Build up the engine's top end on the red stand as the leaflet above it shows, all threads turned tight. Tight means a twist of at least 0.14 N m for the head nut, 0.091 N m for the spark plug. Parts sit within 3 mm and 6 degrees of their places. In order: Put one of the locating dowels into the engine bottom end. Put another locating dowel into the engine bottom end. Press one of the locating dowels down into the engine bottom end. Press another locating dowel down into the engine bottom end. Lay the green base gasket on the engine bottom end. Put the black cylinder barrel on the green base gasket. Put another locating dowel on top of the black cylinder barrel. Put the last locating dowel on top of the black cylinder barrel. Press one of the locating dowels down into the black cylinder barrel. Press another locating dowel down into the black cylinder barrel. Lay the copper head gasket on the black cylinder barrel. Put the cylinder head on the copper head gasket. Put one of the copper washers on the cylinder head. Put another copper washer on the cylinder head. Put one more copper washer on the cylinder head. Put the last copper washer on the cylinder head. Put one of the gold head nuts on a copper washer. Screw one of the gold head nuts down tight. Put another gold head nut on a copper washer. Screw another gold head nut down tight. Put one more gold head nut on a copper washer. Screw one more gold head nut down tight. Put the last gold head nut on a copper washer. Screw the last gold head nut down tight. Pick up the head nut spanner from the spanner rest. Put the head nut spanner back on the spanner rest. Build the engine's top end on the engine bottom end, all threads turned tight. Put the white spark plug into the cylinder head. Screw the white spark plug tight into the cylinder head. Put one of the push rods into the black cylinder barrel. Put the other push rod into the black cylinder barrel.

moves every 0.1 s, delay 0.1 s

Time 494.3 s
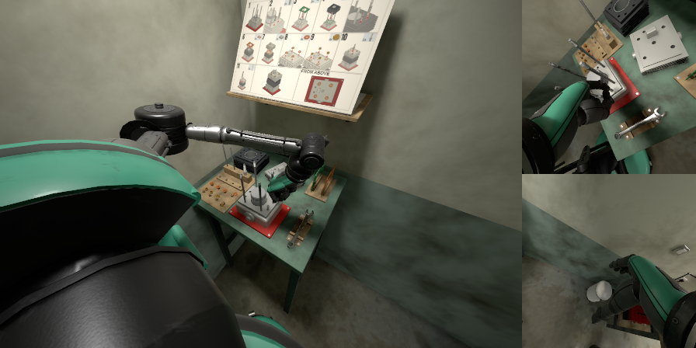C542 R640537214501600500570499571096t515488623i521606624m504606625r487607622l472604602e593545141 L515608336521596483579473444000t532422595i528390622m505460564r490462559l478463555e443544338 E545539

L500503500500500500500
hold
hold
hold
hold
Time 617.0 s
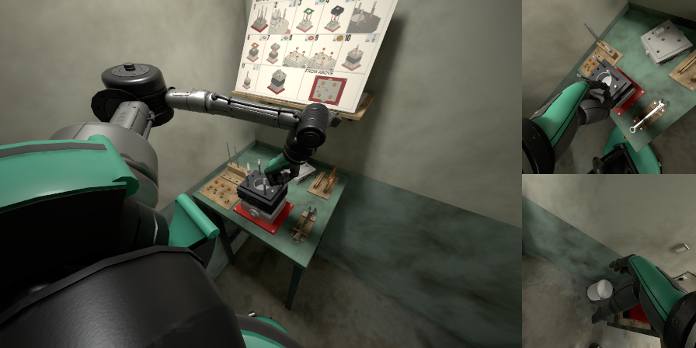C542 R640537214501600500570499571096t515488623i521606624m504606625r487607622l472604602e593546142 L515590335518597484566476429000t533426600i528391622m505461567r490462559l478462555e441526338 E545539

Lt487564514i496506503m502436544r500498506l501499503
Lt488543500i498501500m501447518l501500502
Lt493522496m500473502
Lt496513497m500490499l500500501
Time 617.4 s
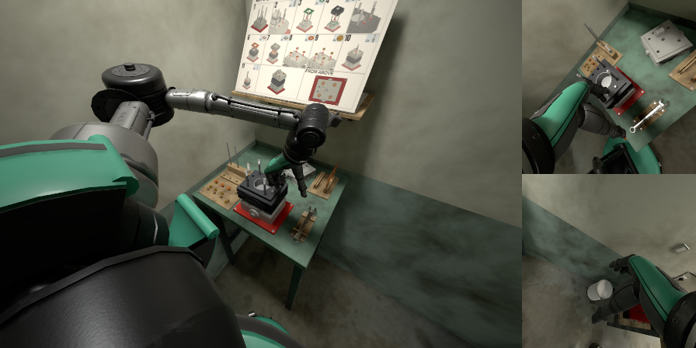C542 R640537214501600500570499571096t515488623i521606624m504606625r487607622l472604602e593546142 L515590335518597484566476429084t519500626i524397625m506404626r490461564l479462558e441526338 E545539

Lr500499501
Ll500499501
hold
L505500504502501500500t500491502i500501500m500505500l501499501
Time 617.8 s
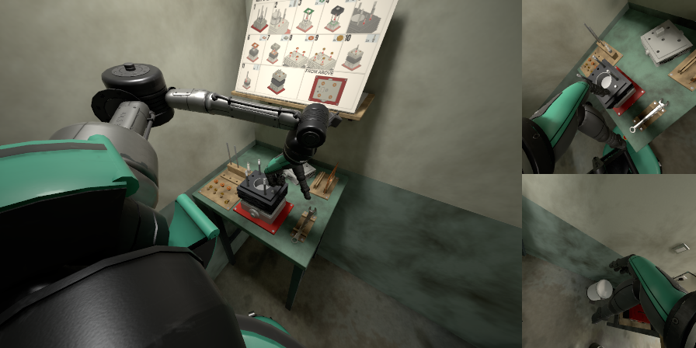C542 R640537214501600500570499571096t515488623i521606624m504606625r487607622l472604602e593546142 L515590335518597484566476429096t515512623i523399626m506394625r490460566l478461559e441526338 E545539

L518501515508503499500t500485502i500507500m500510500
L529504524513506499500t500485501i500508499m500512500
L532507528514507498500t500489500m500512500e529495504
L530509528513506497500t500491499i500507499m500512500
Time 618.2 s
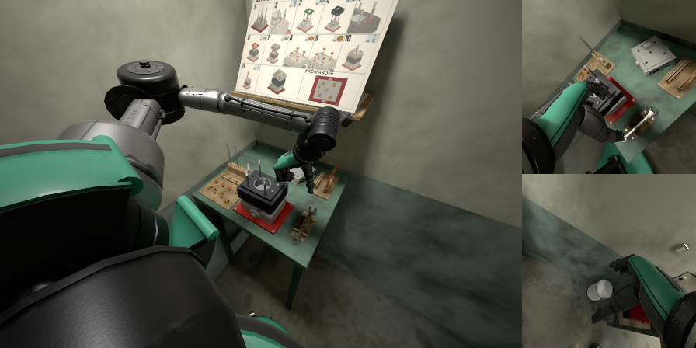C542 R640537214501600500570499571096t515488623i521606624m504606625r487607622l472604602e593546142 L523592342519598494562484423075t515497625i523408626m506405625r490460566l479461559e447525339 E545539

L527509527513504497500t500488500i500511500m500512500
L527511524512502497500t500488500i500512500m500512500
L529511523512499497500t500489500i500512500m500512500
L532510523511495497500t500491500i500512500m500512500
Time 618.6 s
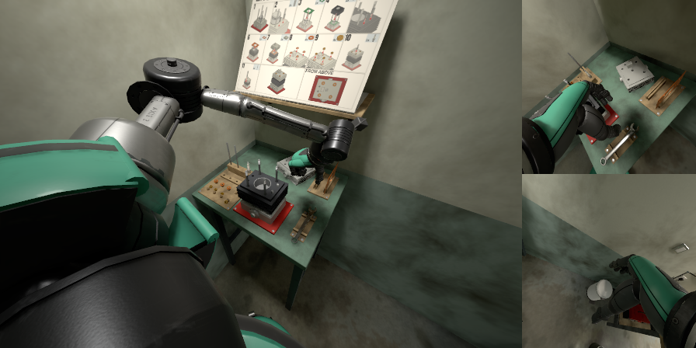C542 R640537214501600500570499571096t515488623i521606624m504606625r487607622l472604602e593546142 L535596353522597509557495418048t515483625i523420625m506421625r490460566l479461559e457525340 E545539

L535510523510492497500t500491500i500512500m500512500e544503497
L537510524510489496500t500492500i500507500m500505500
L537510527509488495500t500497500i500505500m500505500
L535512530507487494500i500501500m500501500
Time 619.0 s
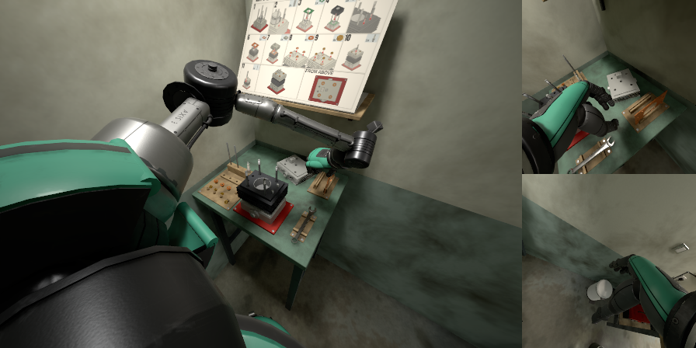C542 R640537214501600500570499571096t515488623i521606624m504606625r487607622l472604602e593546142 L549600363524594526567503426025t515473625i523433625m506433625r490460566l479461559e473527339 E545539

L533513533506486493500t501486496i499508498m500508497r500500499l500500499
L528515532506487492500t500499500i500501500m500501500r500500501l500501500e536516487
L522517526505490493500t501488496i500506498m500506498r500500499l500500499e528517488
L514518518503493495500t499505502i501498501m500498502r500500501l500500501e520516490
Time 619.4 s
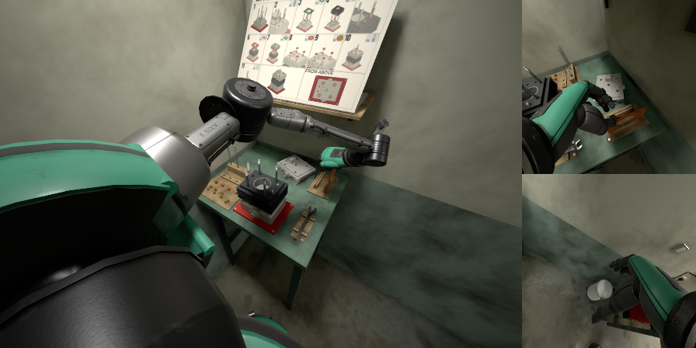C542 R640537214501600500570499571096t515488623i521606624m504606625r487607622l472604602e593546141 L562606376527589538579502439014t515467623i523437625m506437624r490460566l479461559e490534335 E545539

L506517510m500498501
L501511504t499507502
L499506500
hold
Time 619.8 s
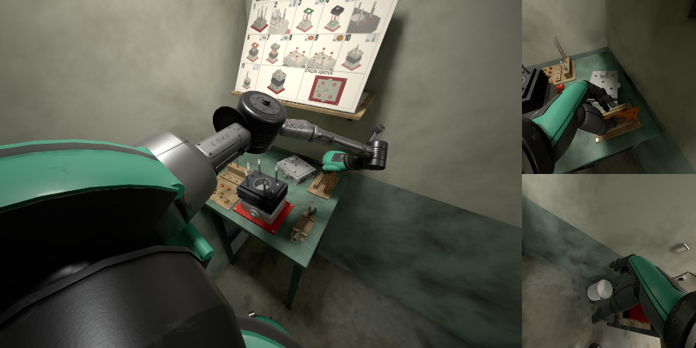C542 R640537214501600500570499571096t515488623i521606624m504606625r487607622l472604602e593546141 L565612380527587540582501443019t515470625i524436625m506436625r490460567l479461560e495539332 E545539

hold
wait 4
L500502500
L500505500
L500508500
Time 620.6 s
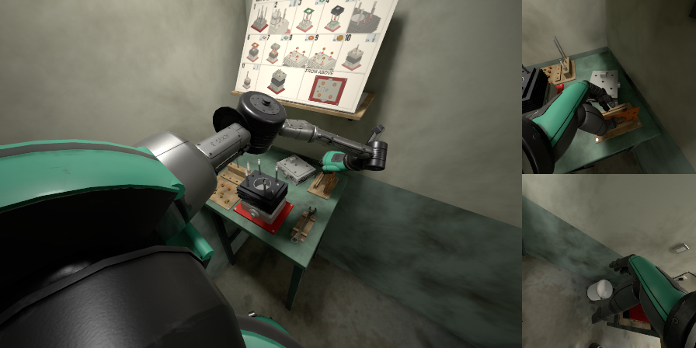C542 R640537214501600500570499571096t515488623i521606624m504606625r487607622l472604602e593546142 L565612380528587540582501443019t515471624i524436625m506436625r490460567l479461560e495540332 E545539

L500510500
L500509500
L500506500
L500503500
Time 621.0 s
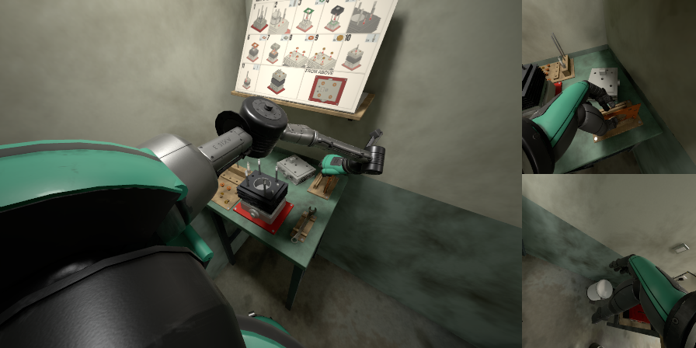C542 R640537214501600500570499571096t515488623i521606624m504606625r487607622l472604602e593546141 L565616380528587540582501442019t515471624i524436625m506436625r490460567l479461560e496542331 E545539

hold
hold
Lt500496500i500503500m500503500
Lt500494500i500505500m500505500
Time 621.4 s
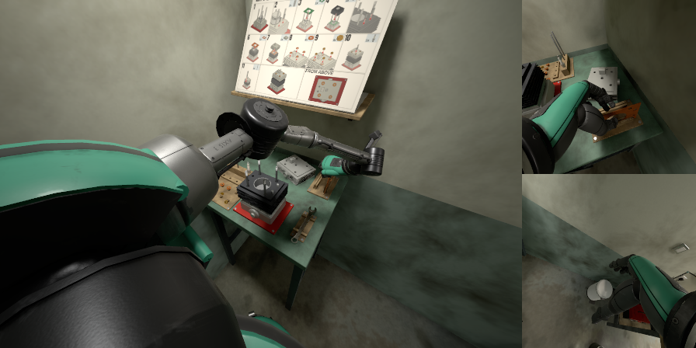C542 R640537214501600500570499571096t515488623i521606624m504606625r487607622l472604602e593546142 L565616380528587540582501443019t515471624i524436626m506436625r490460567l479461560e496542331 E545539

Li500506500m500505500
Lt500495500i500506500m500505500
Lt500495500i500506500m500505500
Lt500495500i500506500m500505500
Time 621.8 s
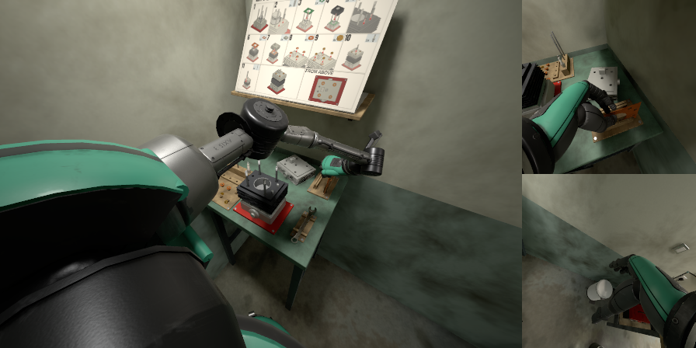C542 R640537214501600500570499571096t515488623i521606624m504606625r487607622l472604602e593546141 L565616380528587540582501443006t515464625i524443626m506443625r490460567l479461560e496542331 E545539

Lt500495500i500505500m500505500
Lt500497500i500502500m500501500
Lt502482493i497509496m499507496r500500498l500500498
L500500500t505466481i495517491m498515490r500500497
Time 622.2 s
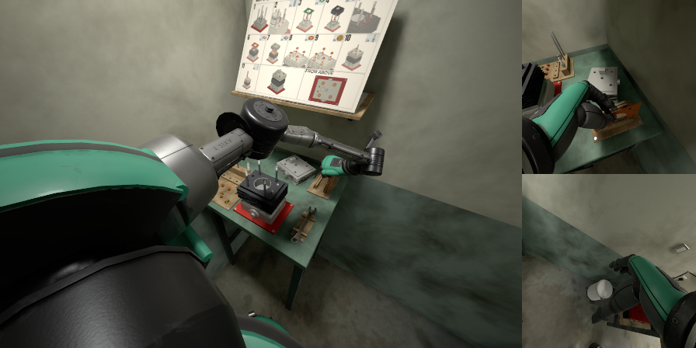C542 R640537214501600500570499571096t515488623i521606624m504606625r487607622l472604602e593546142 L565616380528587540582501443000t515461625i524447626m506447626r490460566l479461560e496542331 E545539

L500499500t507457471i494523487m498521486r500500497l501500497
L500496500t507459472m497520487r500500497
L500492500t506458472i492524487m496520487r500500497l501499497
L500485499m497521487r500500497
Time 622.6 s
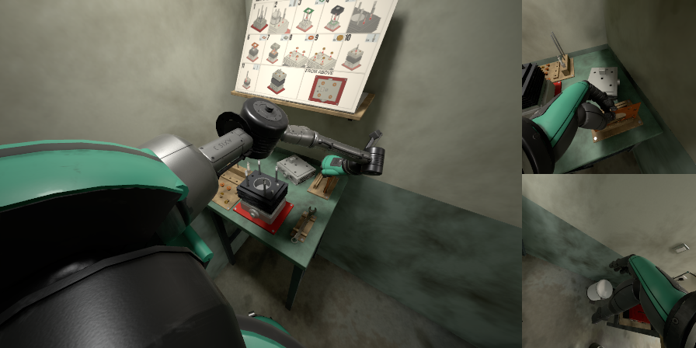C542 R640537214501600500570499571096t515488623i521606624m504606625r487607622l472604602e593546141 L565616380527587540582501443000t515458623i524448625m507448624r490460563l479461557e496542331 E545539

L500480499r500500497l500500498
L500481500r500500497l500500498
L500486500
Lr500499498l500499498
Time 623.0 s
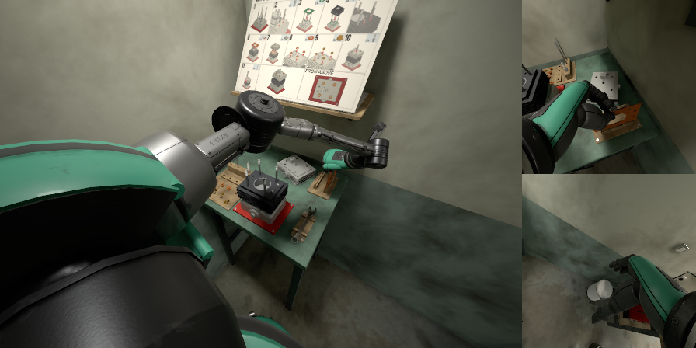C542 R640537214501600500570499571096t515488623i521606624m504606625r487607622l472604602e593546141 L565609380527587540582501443000t514458623i524448625m507448625r490460559l479460554e495539332 E545539

L500497500
hold
Lt508459473r500499499l500499499
hold
hold
Lr499499499
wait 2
L496494494501503501500e495490503
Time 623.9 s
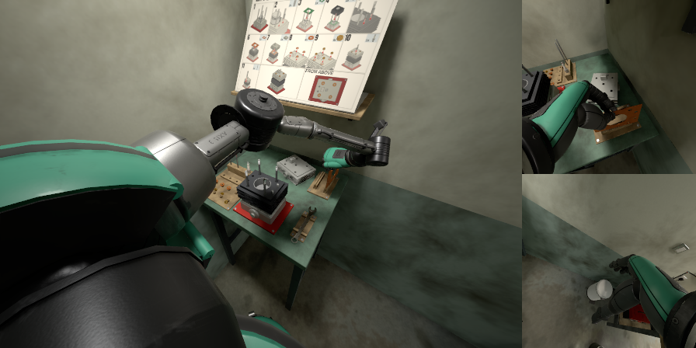C542 R640537214501600500570499571096t515488623i521606624m504606625r487607622l472604602e593546141 L565608380527587540582501443000t515458623i524448625m507448625r490458556l478458551e494538333 E545539

L491487488501505502500e486485507
L483479482501508503500e476481511
L476474478500509504500e468479512
L469472478501510503500e461478512
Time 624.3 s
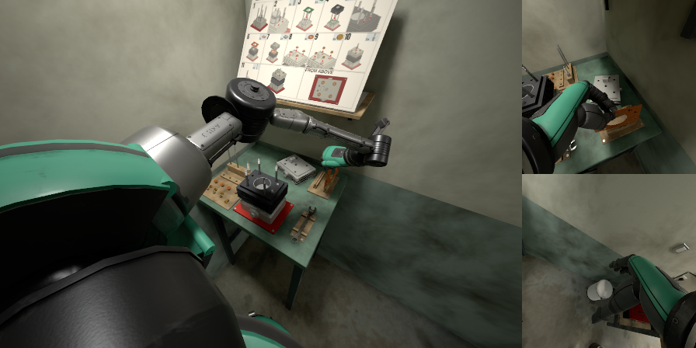C542 R640537214501600500570499571096t515488623i521606624m504606625r487607622l472604602e593546141 L561603375528587540578503437000t515458623i524448625m507448625r490458556l478458551e489533335 E545539

L464475483501509502500e455482511
L460482494500510499500e445486510
L459489504498511497500
L466496508497510496500
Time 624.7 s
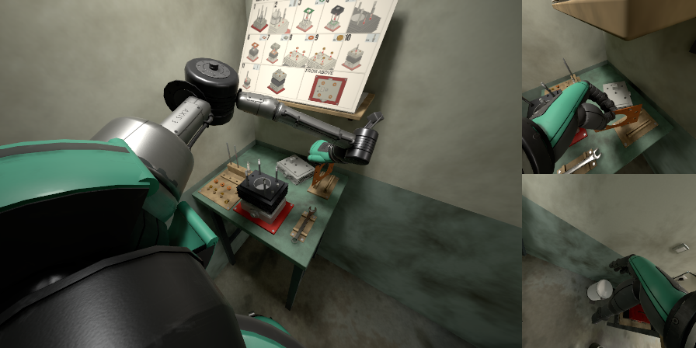C542 R640537214501600500570499571096t515488623i521606624m504606625r487607622l472604602e593546142 L548593369532587537568506427000t515458623i524448625m507448625r490458556l478458551e471525340 E545539

Re500499501 L476499508498507497500e459509501
L488500505e479509500
L496500502e493505500
hold
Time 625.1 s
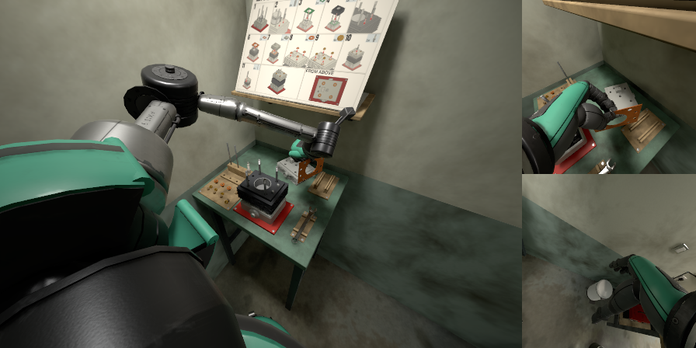C542 R640537214501600500570499571096t515488623i521606624m504606625r487607622l472604602e594546142 L538593371539587530560501420000t515458623i524448625m507448625r490458556l478458551e454528340 E545539

hold
hold
Le495513501
Le493524501
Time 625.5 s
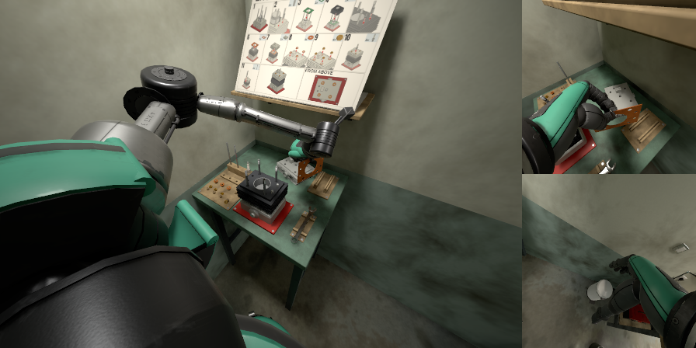C542 R640537214501600500570499571096t515488623i521606624m504606625r487607622l472604602e593546142 L538593371539587530560501420000t515458623i524448625m507448625r490458556l478458551e453528340 E545539

Le493530500
Le493528499
Le494530498
L500500500500501500500e495530497
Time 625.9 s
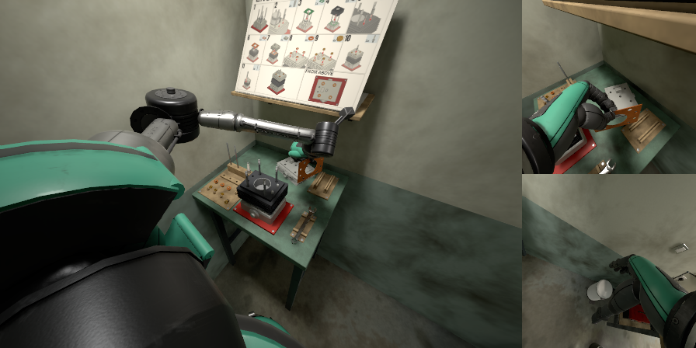C542 R640537214501600500570499571096t515488623i521606624m504606625r487607622l472604602e593546142 L538593371539587530560501420000t515458623i524448625m507448625r490458556l478458551e451539340 E545539

L500499500e496528496
Le498529495
Le500530493
Le501530492
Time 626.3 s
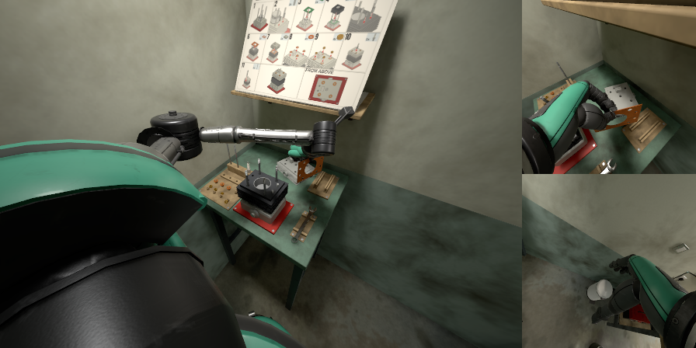C542 R640537214501600500570499571096t515488623i521606624m504606625r487607622l472604602e593546142 L538592371539587530560501420000t515458623i524448625m507448625r490458556l478458551e450550339 E545539

Le502532490
Le504533489
Le505532487
Le507533485
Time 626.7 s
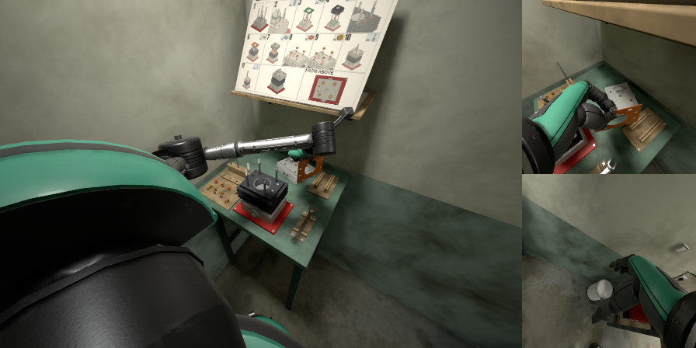C542 R640537214501600500570499571096t515488623i521606624m504606625r487607622l472604602e593546142 L538593371539587529560500420000t515458623i524448625m507448625r490458556l478458551e450563335 E545539

Le509534482
Le512535480
Le514534478
Le516533475
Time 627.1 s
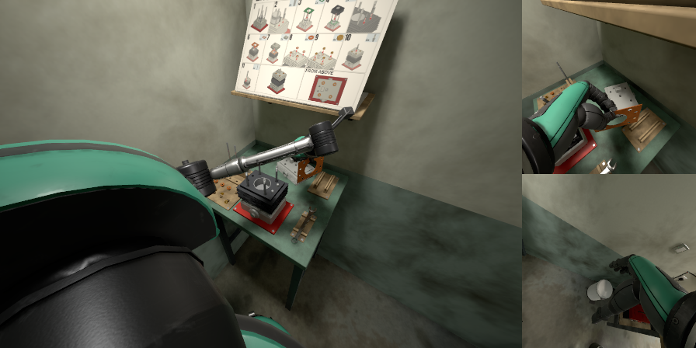C542 R640537214501600500570499571096t515488623i521606624m504606625r487607622l472604602e593546142 L538592371539587529560500420000t515458623i524448625m507448625r490458556l478458551e454577328 E545539

Le519531472
Le520528472
hold
Le506507492
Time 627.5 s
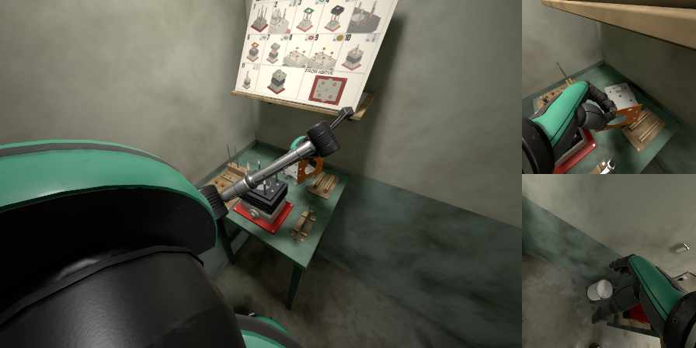C542 R640537214501600500570499571096t515488623i521606624m504606625r487607622l472604602e593546142 L538593371539587529560500420000t515458623i524448625m507448625r490458556l478458551e461590317 E545539

hold
hold
hold
L496497502503501500500
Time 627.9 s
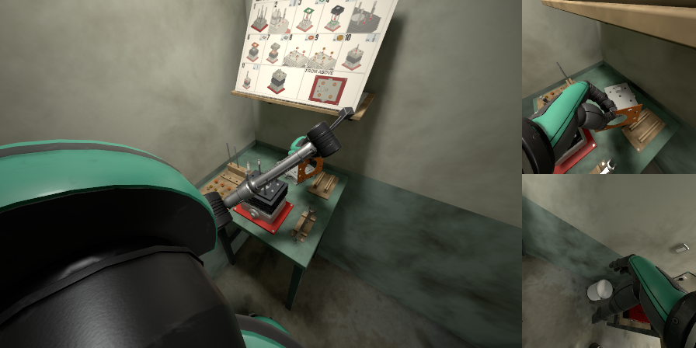C542 R640537214501600500570499571096t515488623i521606624m504606625r487607622l472604602e593546142 L538593371539587530560500420000t515458623i524448625m507448625r490458556l478458551e462592315 E545539

L491493504505504499500
L484488506509507499500
L478485508512509498500
L475484508514511498500
